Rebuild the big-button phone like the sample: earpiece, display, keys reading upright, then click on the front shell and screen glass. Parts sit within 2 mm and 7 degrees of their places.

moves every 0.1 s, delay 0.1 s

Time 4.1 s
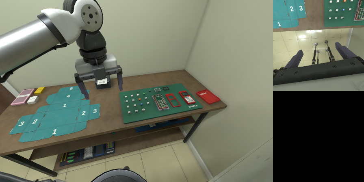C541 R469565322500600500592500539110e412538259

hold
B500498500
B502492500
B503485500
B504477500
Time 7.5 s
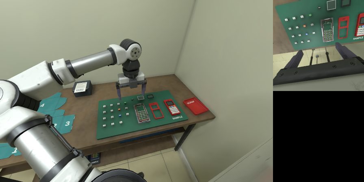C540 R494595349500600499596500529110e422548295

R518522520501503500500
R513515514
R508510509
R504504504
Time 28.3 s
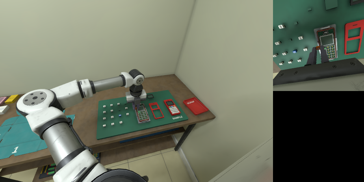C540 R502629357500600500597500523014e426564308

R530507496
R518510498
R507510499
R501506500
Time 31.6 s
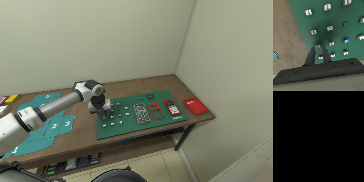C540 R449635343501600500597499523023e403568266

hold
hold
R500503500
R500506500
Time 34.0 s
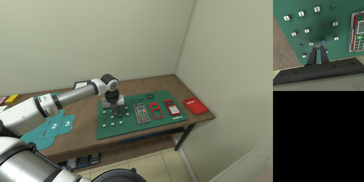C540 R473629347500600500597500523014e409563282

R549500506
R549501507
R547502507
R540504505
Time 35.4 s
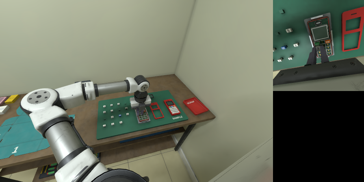C540 R503633350501600500597499523014e425564306

R500504500
R500502500500500500506
R500501500
hold
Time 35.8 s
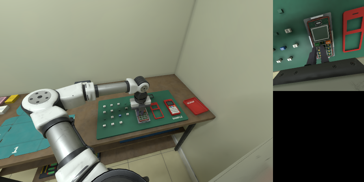C540 R503635350501600500597499523014e425565307

hold
hold
hold
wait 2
R498495499
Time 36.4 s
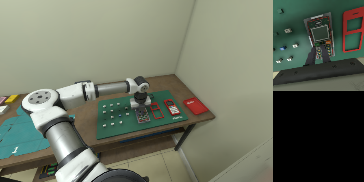C540 R503635350501600500597499523020e425565307

R494490498500500500503
R482491493
R469494487
R459496483
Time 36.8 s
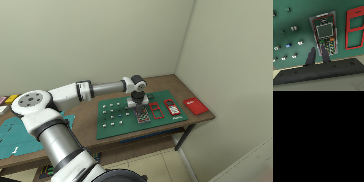C540 R496632347501600500597499523023e419563299

R453498480
R450500479
R451501480
R456503482
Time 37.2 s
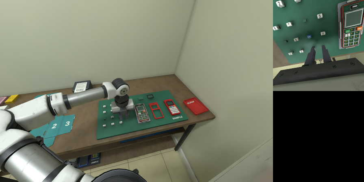C540 R477631340501600500597499523023e410563284

R464505485
R477507490
R489509495
hold
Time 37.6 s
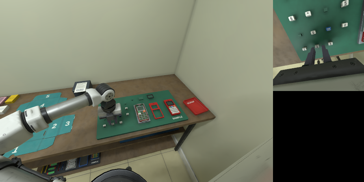C540 R464634334501600500597499523023e404565267

R499502500
hold
hold
R500504500
R499507500
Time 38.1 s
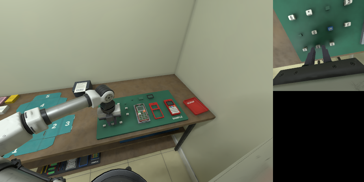C540 R464635334500600500597500523023e404566267

R500506500
R500503500
hold
hold
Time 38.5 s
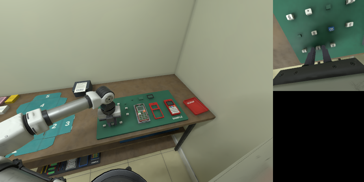C540 R463637334500600500597500523023e404567267

R500500500500500500489
hold
hold
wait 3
R500494500
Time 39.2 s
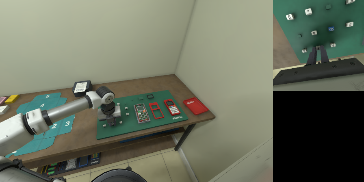C540 R463637334500600500597500523014e404567267

R502487501
R511483504
R524482509
R537488515
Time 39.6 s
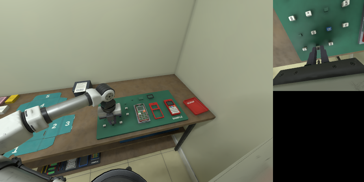C540 R467631335500600500597500523014e405563271

R546494518
R550499519
R551500520
R551500520
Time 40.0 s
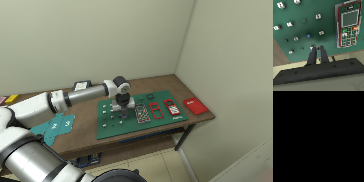C540 R487629343500600499597500523014e415561293

R550501519
R545504517
R536507514
R522510509
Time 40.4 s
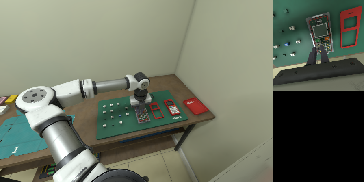C540 R505629350500600499597500523014e426562307

R510511504
R503507501
hold
hold
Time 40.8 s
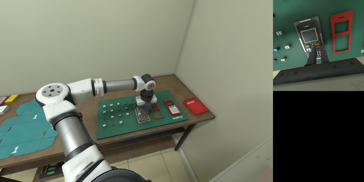C540 R512633352501600499597500523014e431564313

R500502500
R500504500
R500504500
R500503500500500500506
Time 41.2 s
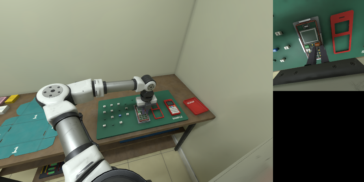C540 R512634352501600499597499523014e431564313

hold
hold
hold
hold
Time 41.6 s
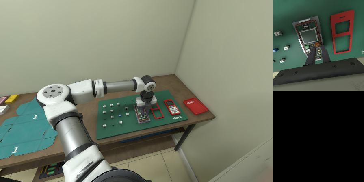C540 R512635352501600499597499523020e431564313

hold
R498495500
R495491501500500500503
R485490504
R473492506
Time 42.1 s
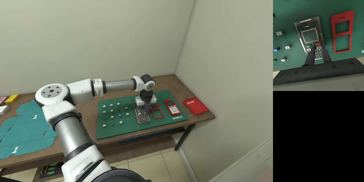C540 R511633352501600499597499523023e430564312

R462496508
R455499510
R452500511
R452500511
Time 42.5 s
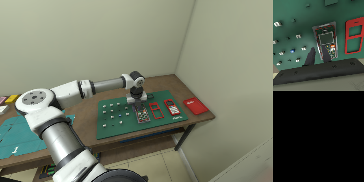C540 R493631357501600500597499523023e420564301

R452500510
R452500510500500500500
R452501510
R452501511
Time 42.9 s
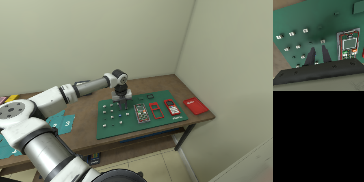C540 R474631361501600500597499523023e414565293

R452500511
R453501510
R459503509501500500500
R468505507
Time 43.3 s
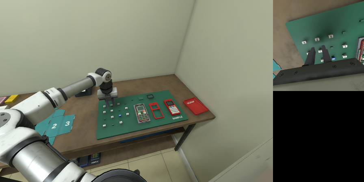C540 R453631366501600500597499523023e410567286

R480507504
R491508502
R497506501
hold
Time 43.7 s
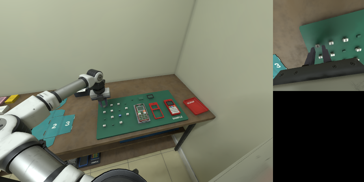C540 R444634368501600501597498523023e409569284

hold
hold
R500503500
R500507501
R500506501
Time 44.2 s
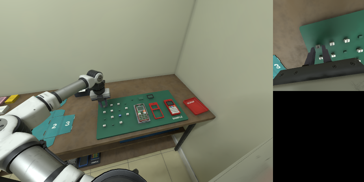C540 R443635368501600501597499523023e409569284

R500503500
R500501500
R500500500500500500489
hold
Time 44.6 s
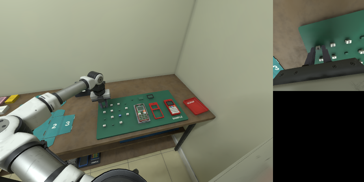C540 R443637368501600501597499523023e409570284

R500500500
hold
hold
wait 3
R500494500
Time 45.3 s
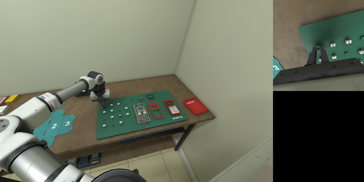C540 R443637368501600501597499523014e409570284

R502487499
R512482496
R525482492
R538488488
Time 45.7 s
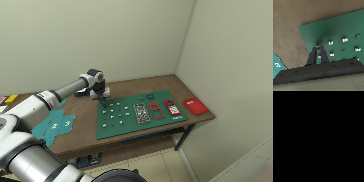C540 R447631367501600501597499523014e409566284

R547495484
R551499483
R552500483
R552500483
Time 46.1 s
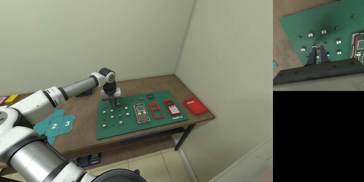C540 R465629361501600501597499523014e411564287

R552499483
R552500483499500500500
R550501483
R545504485
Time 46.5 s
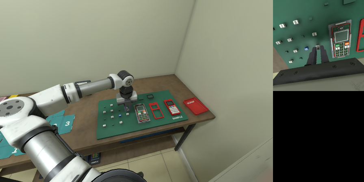C540 R490629352501600500597500523014e419562299

R537506488
R523509492
R510511496
R503507499
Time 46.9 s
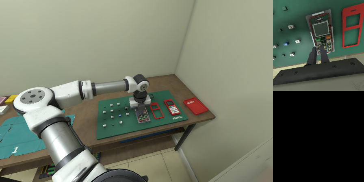C540 R504632347501600499597500523014e424562305

R501503500
hold
hold
R500502500
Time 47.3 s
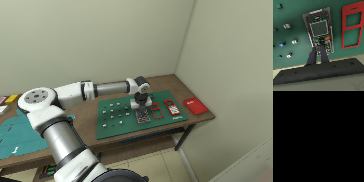C540 R504633347501600499597499523014e424563306

R500503500501500500500
R500503500
R499502500500500500506
hold
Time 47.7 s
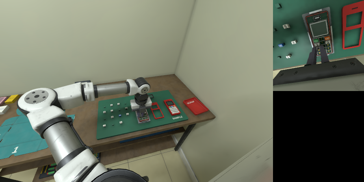C540 R504635347501600500597499523014e424563306

hold
hold
hold
hold
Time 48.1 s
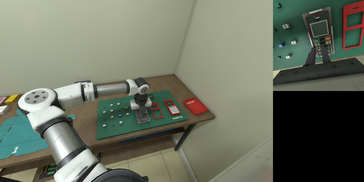C540 R504635347501600500597499523020e424564306

hold
hold
R499496500
R495492500500500500503
R485491502
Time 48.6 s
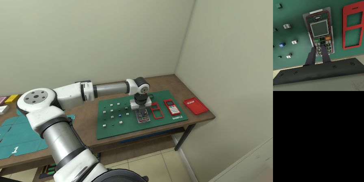C540 R504634347501600500597499523020e424563305

R473493504
R462497506
R455499506
R452500506
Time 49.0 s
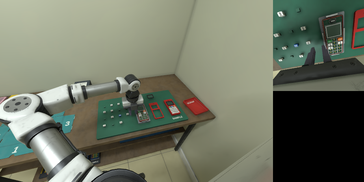C540 R490631349501600500597499523023e418562298

R451500507
R451500507
R452500507
R452500507
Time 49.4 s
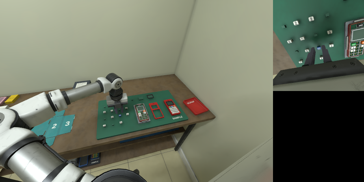C540 R469631352501600500597499523023e410564285

R454501506
R460503505
R468506504
R479508503
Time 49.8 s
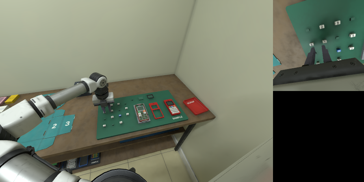C540 R450632355501600500597499523023e406566276

R490508502
R497505501
hold
hold
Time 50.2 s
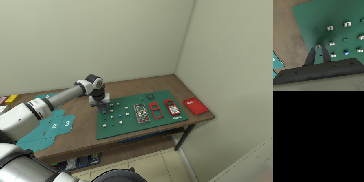C540 R446635356501600500597499523023e406567275

hold
R500504500
R500507500
R500506500
R500503500
hold
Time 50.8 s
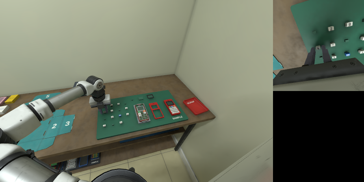C540 R446637356501600500597499523023e406568275

hold
R500500500500500500489
hold
hold
hold
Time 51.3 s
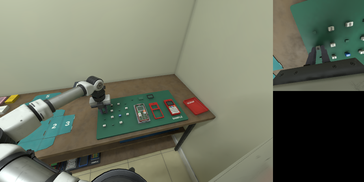C540 R446637356501600500597499523014e405568275

hold
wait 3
R500495500
R501489500
R509484499
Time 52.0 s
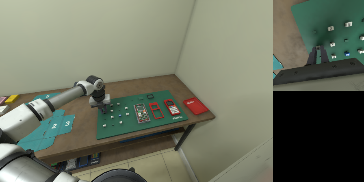C540 R446635356501600500597499523014e406568275

R520482498
R533486497
R543493496
R549498496
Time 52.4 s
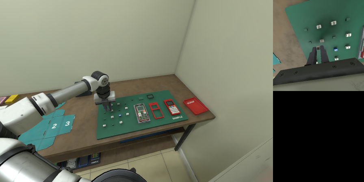C540 R460629354501600500597499523014e408564280

R550499496
R549500495
R549500495
R550500496
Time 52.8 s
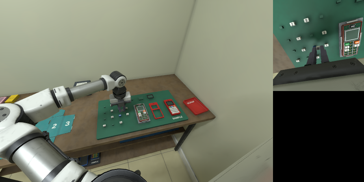C540 R481629352501600500597499523014e414562291

R550500496
R549501495
R547502495
R541504496
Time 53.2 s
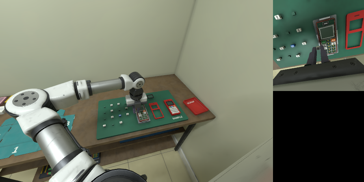C540 R500629350501600500597499523014e422561302

R532507497
R519509498
R509510500
R503506500
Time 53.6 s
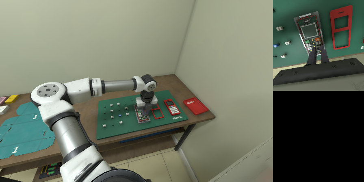C540 R512632349501600500597499523014e430562311

R500502500
hold
hold
hold
hold
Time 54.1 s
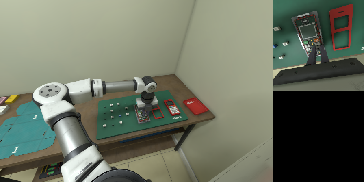C540 R512633349501600500597499523014e430563312

R500502500
R500504500
R500504500
R500502500500500500506
hold
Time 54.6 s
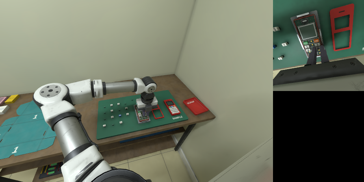C540 R512635349501600500597499523014e430563312

hold
hold
hold
hold
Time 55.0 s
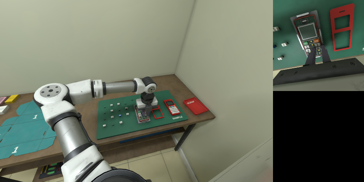C540 R512635349501600500597499523020e430563312

hold
hold
R498496499
R494491498500500500503
R483491495
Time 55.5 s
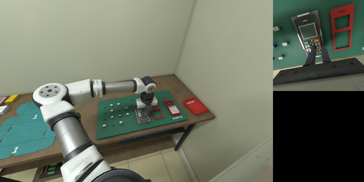C540 R511633349501600500597499523020e429562311

R471494491
R460497488
R454499486
R451500486
